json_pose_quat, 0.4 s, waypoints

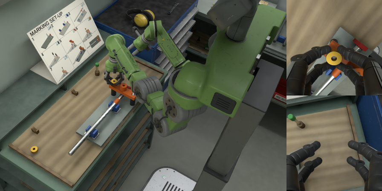R 552 -283 181, 48 -8 -87, -17 -99 0, 52, tips 19 -34 146, 18 35 147, -18 34 146, -18 -34 146. L 536 -72 133, 0 0 -100, -82 -57 0, 10, tips 19 12 146, 18 -14 146, -18 -13 146, -18 11 146. Base. Camera -74 878 1315, 28 -60 -75, -86 -51 10
{"right": {"position": [0.552, -0.283, 0.181], "rotation": [0.022, 0.964, -0.081, 0.253], "gripper": 0.052, "thumb": [0.019, -0.034, 0.146], "index": [0.018, 0.035, 0.147], "middle": [-0.018, 0.034, 0.146], "ring": [-0.018, -0.034, 0.146]}, "left": {"position": [0.536, -0.072, 0.133], "rotation": [0.000, 0.885, -0.465, -0.001], "gripper": 0.010, "thumb": [0.019, 0.012, 0.146], "index": [0.018, -0.014, 0.146], "middle": [-0.018, -0.013, 0.146], "ring": [-0.018, 0.011, 0.146]}, "base": [0.000, 0.000, 0.000]}

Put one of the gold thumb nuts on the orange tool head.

{"left": {"position": [0.535, -0.073, 0.136], "rotation": [0.002, 0.999, -0.041, 0.001], "gripper": 0.022, "thumb": [0.018, 0.018, 0.146], "index": [0.018, -0.018, 0.147], "middle": [-0.018, -0.019, 0.147], "ring": [-0.018, 0.020, 0.147]}}
